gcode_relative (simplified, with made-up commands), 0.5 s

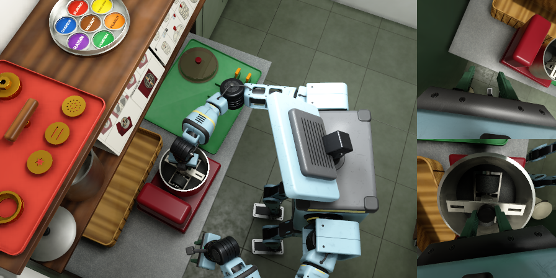R 511 -52 199, -1 -1 -100, -99 14 0, 36. L 432 301 320, 43 -5 -90, -13 -99 -1, 50. Base. Camera 417 470 1797, 0 -38 -93, -100 -7 3

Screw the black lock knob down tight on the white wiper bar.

T1 G91 G1 X0.3 Y0.1 Z-0.1 A-0.1 B0.0 C-0.4 S46.3
